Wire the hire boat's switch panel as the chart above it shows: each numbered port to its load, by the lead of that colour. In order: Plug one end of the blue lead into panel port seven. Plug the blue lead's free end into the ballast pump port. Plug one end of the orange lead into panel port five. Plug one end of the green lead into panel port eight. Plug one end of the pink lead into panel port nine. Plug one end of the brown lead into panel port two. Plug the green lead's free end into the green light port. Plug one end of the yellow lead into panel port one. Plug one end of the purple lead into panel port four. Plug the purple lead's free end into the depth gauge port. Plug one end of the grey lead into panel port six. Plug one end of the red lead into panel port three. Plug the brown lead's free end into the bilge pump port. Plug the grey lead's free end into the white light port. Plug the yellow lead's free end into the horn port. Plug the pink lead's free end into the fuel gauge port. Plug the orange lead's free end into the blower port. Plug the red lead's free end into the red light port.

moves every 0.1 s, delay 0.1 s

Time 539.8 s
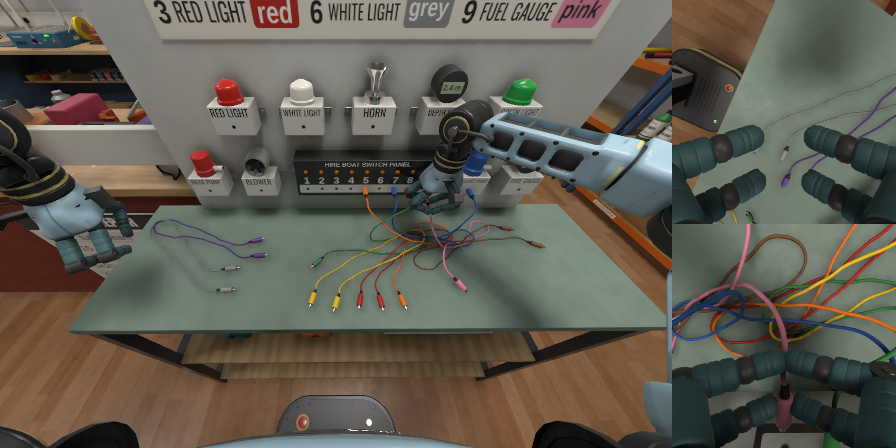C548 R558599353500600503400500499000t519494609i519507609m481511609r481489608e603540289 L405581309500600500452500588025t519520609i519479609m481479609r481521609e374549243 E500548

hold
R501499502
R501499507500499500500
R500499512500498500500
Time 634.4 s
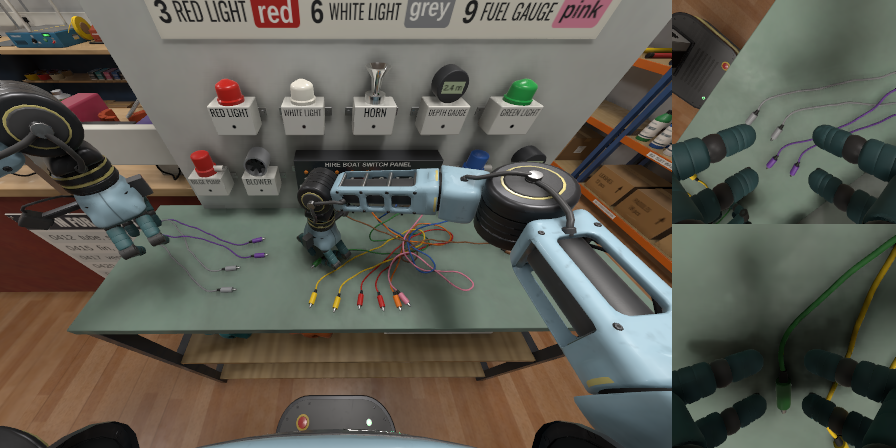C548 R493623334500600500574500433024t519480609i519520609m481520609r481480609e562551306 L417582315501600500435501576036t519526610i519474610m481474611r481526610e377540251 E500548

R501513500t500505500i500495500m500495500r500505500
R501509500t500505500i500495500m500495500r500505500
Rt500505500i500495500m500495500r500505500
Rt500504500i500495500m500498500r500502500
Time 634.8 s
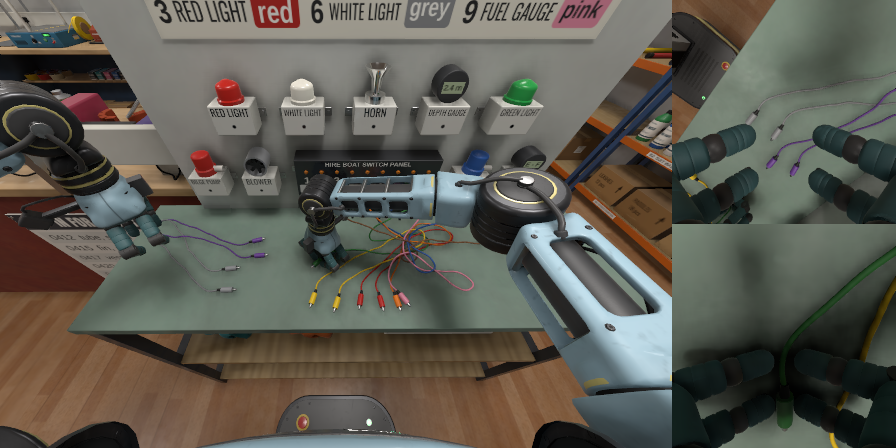C548 R493627335500600500574500433011t519487609i519514609m481514609r481486609e562553306 L417582315501600500435500576036t519526610i519474610m481474611r481526610e376540251 E500548

Rt500504501i500496501m500501501r500499501
Rt500504501i500496501
Rt500504501i500496501
Rt500505501i500496501
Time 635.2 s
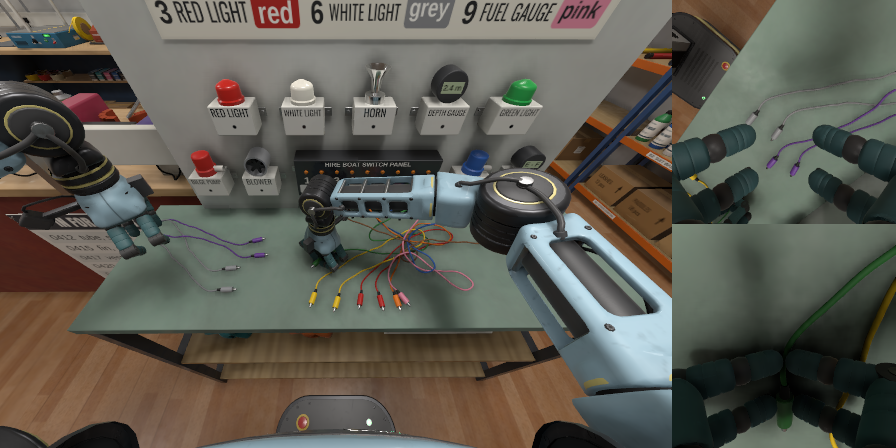C548 R493627335500600500574500433000t519492609i519509609m481513609r481487608e561553306 L417582315501600500435501576036t519526610i519474610m481474611r481526610e376540252 E500548

Rt500505500i500495500
R502504499500500500500t500501499i500498499m500498499r500502499
Rt500504496i500493494m500492495r500508495
Rt500507494i500488491m500488492r500512492
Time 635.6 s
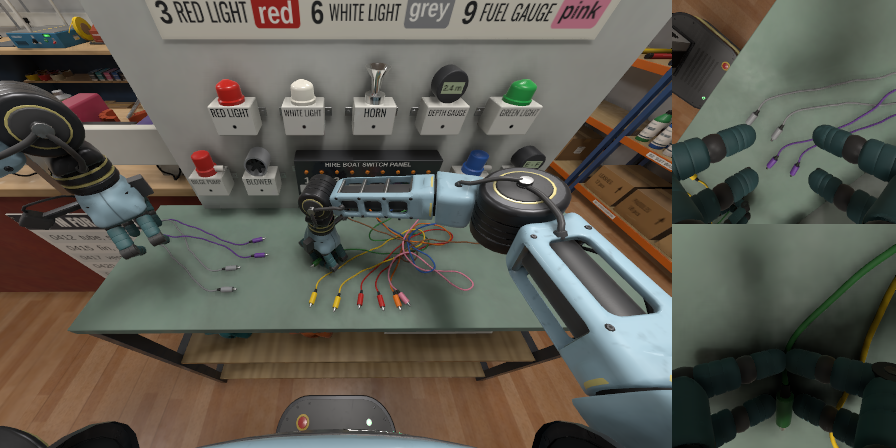C548 R493627335500600500574500433000t519494610i519508610m481514609r481487609e561553306 L417582315501600500435500576036t519526610i519474610m481474611r481526610e377540252 E500548

R502502499t500508493i500487490m500487491r500513491
R502496499t500508494m500488492r500512492
R502486499
R501466499 L502499499
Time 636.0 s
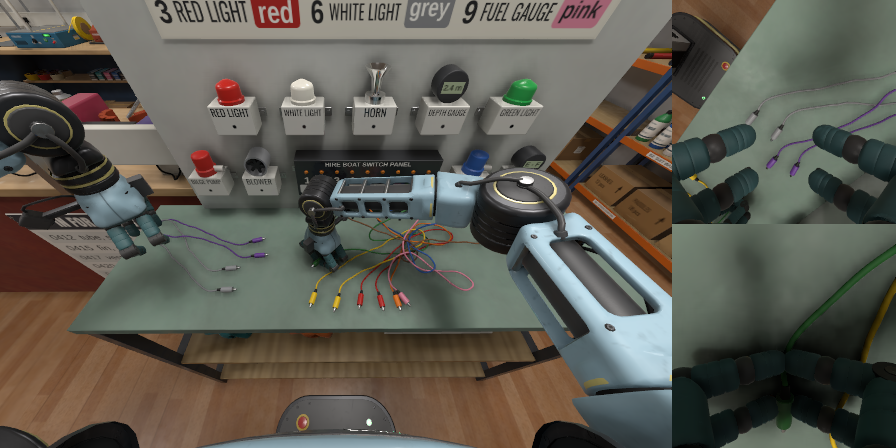C548 R493627335500600500574500433000t519494608i519507608m481512608r481489608e562553306 L417582315501600500435501576036t519526610i519474610m481474611r481526610e377540252 E500548

R501446498
R501430498i500488491
R504424499500501500500
R516428500500508500500
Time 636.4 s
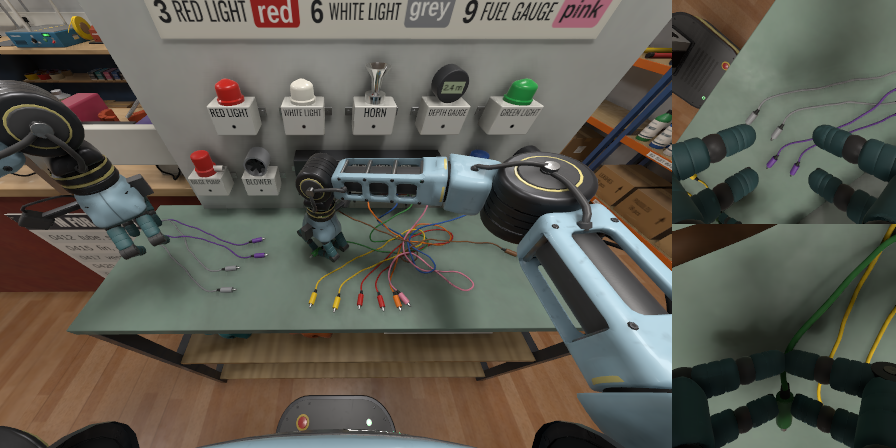C548 R493612334500600501574501433000t519494608i519507608m481511608r481489608e564546305 L417581315501600500435501576036t519526610i519474610m481474611r481526610e376540251 E500548

R532437500499518500500
R553449501499530500500
R569459501499538500500e555479482
R578465501499544500500e560482476
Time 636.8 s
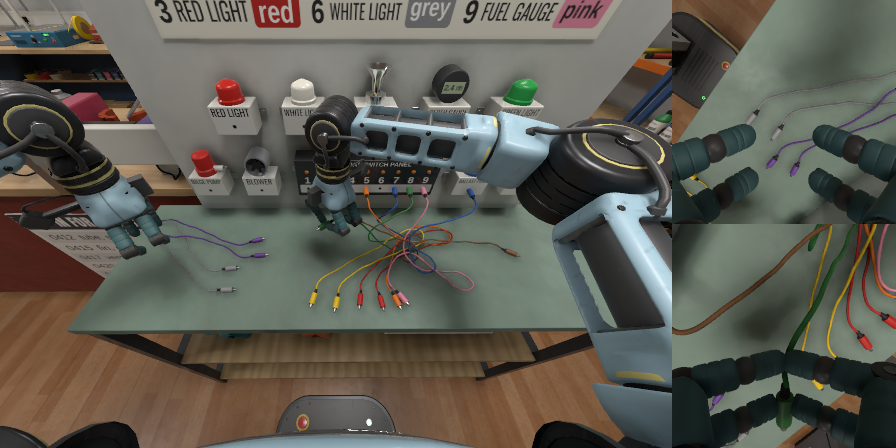C548 R499592335499600501566501425000t519494608i519507608m481511608r481489608e573536303 L417582315501600500435501576036t519526610i519474610m481474611r481526610e377540251 E500548

R581468499499546500500
R580468497499547500500
R579468495499546500500
R577468494499546500500
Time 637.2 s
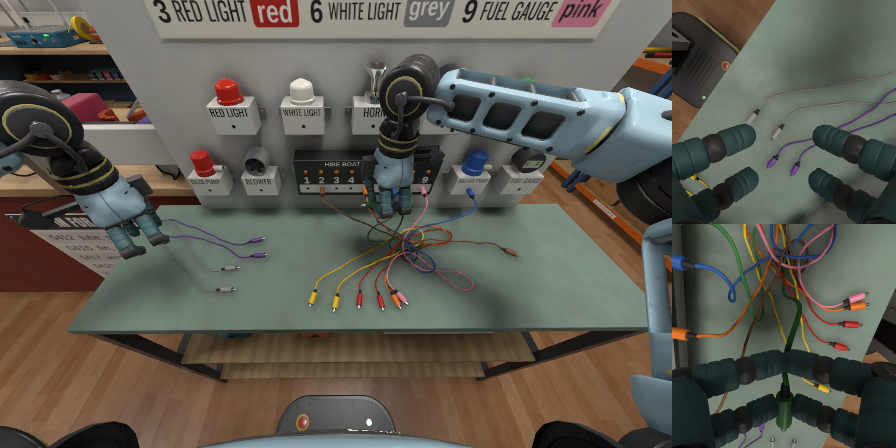C548 R524580335498600501521502402000t519495608i519507609m481511608r481489608e593530294 L417581315501600500435501576036t519526610i519474610m481474611r481526610e376540251 E500548

R577469494499547500500
R576469495499547500500
R575469497499547500500
R573469501499546500500e521497472
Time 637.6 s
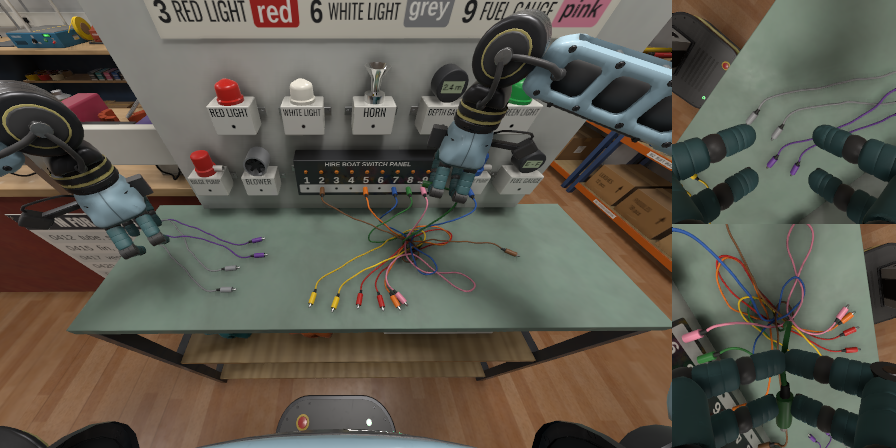C548 R553568334498600502461501408000t519495608i519507609m481511608r481489608e608530281 L417581315501600500435501576036t519526610i519474610m481474611r481526610e376540251 E500548

R572469506499546500500
R570469510500546500500
R567471513500546499500
R555480518500543499500
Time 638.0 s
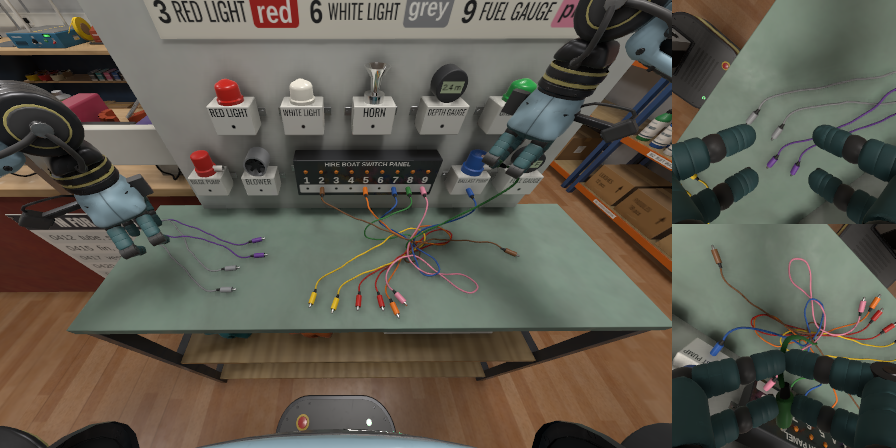C548 R577557336497600502420499441000t519495608i519507609m481511608r481489608e615529273 L417581315501600500435501576036t519526610i519474610m481474611r481526610e376540252 E500548

R539492524500538499500
R521505530500532499500
R507512533500526499500
R501512529501517499500
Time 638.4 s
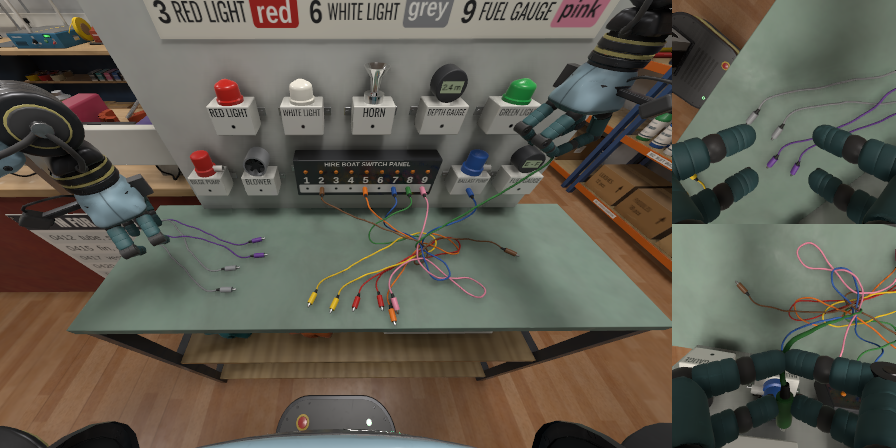C548 R592553344498600503402499483000t519495608i519507609m481511608r481489608e613528274 L417581315500600500435500576036t519526610i519474610m481474611r481526610e376540252 E500548

R499508521501510499500
R500503512
hold
hold
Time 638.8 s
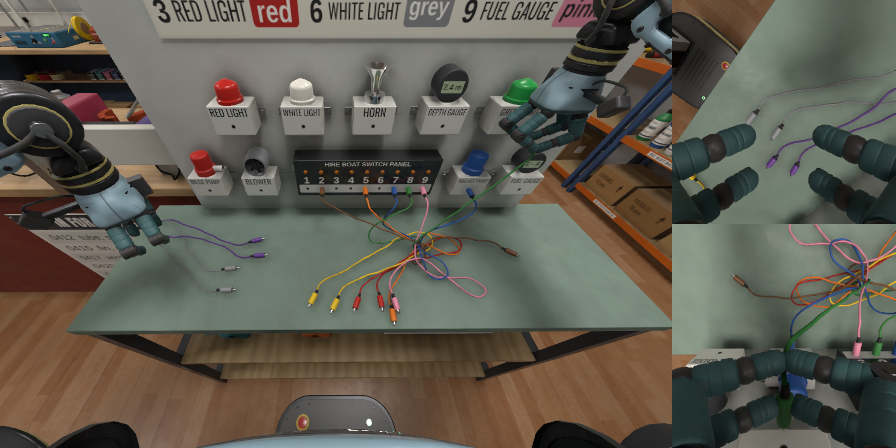C548 R593556351499600503400499498000t519495608i519507609m481511608r481489608e608528280 L417581315500600500435500576036t519526610i519474610m481474611r481526610e376540251 E500548

hold
L500500499
hold
R500500501
R500500504501499499500
